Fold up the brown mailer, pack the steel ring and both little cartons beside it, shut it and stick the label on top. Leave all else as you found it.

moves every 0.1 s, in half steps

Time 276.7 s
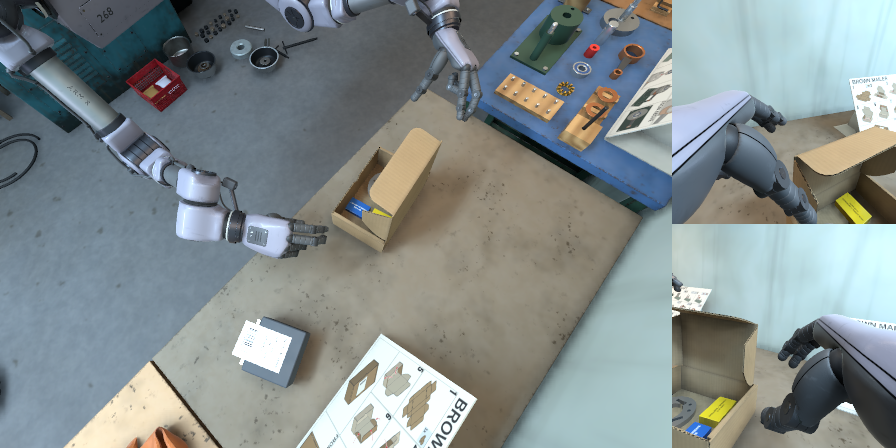C570 R478654306565571526572453449060t515509624i524584625m505584625r489540566l473538559e373658357 L546630364473577442430526566096t515512623i526395625m505394625r489460566l473462559e473626441

R540524501524504527500 L489482461512508486500
R538526499524504527500 L484488458512506484500
R536524499522504527500 L482496454512506484500
R534524499522506527500 L478504453512508486500
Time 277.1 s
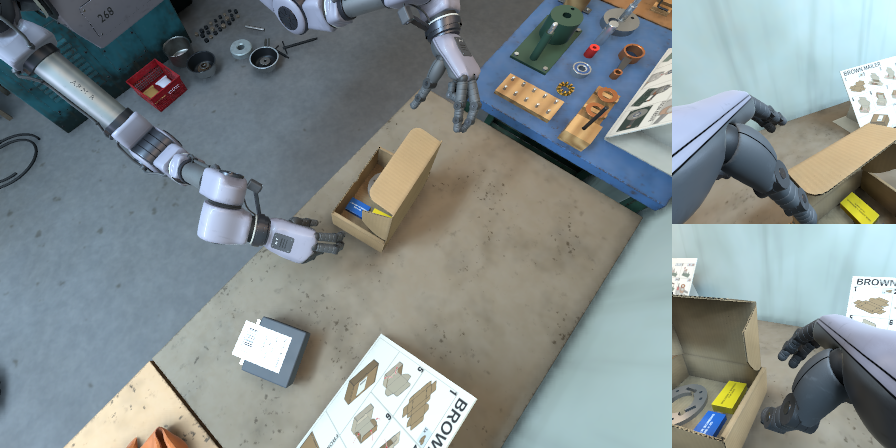C570 R486660306551577538578478441060t515509624i524584625m505584625r489540566l473538559e385651355 L543628355479584450436527572096t515512623i526395625m505394625r489460566l473462559e470621432

R536524501522506525500 L475508451512508486500
R536526499524504525500 L473510449510506487500
R534524499521504523500 L474510453510506487500
R520514499512502515500 L484506470
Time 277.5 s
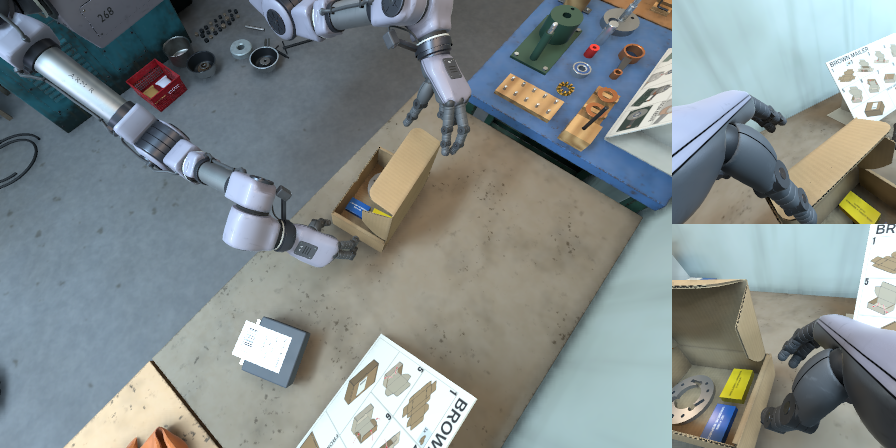C570 R493665307539578549578501437060t515509624i524584625m505584625r489540566l473538559e396641351 L538630346484589458442526577096t515512623i526395625m505394625r489460566l473462559e466618423

hold
hold
hold
hold
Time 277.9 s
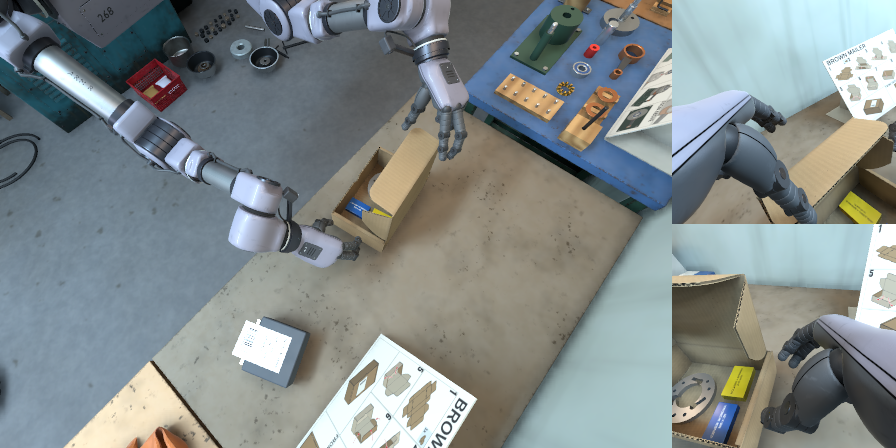C570 R494666307536578552577506437060t515509624i524584625m505584625r489540566l473538559e397639351 L537630344486590460444526578096t515512623i526395625m505394625r489460566l473462559e465618422

R502500500
hold
R500500500 Lr500501505l500501501
Lr501500525l501503514
